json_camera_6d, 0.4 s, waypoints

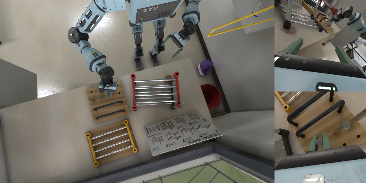R -197 31 1113, -6 68 73, -99 -11 2, 16. L 222 -296 1139, -69 71 13, -72 -64 -27, 110. Base. Camera 1190, -1 -16 -99
{"right": {"position": [-0.197, 0.031, 1.113], "rotation": [-0.093, 0.724, -0.684, -0.994, -0.106, 0.023], "gripper": 0.016}, "left": {"position": [0.222, -0.296, 1.139], "rotation": [0.106, 0.281, -0.954, -0.715, -0.645, -0.270], "gripper": 0.110}, "base": [0.000, 0.000, 0.000]}

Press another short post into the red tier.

{"right": {"position": [-0.197, 0.022, 1.054], "rotation": [-0.094, 0.724, -0.683, -0.994, -0.107, 0.024], "gripper": 0.000}, "left": {"position": [0.221, -0.295, 1.140], "rotation": [0.106, 0.276, -0.955, -0.714, -0.648, -0.266], "gripper": 0.110}, "base": [0.000, 0.000, 0.000]}
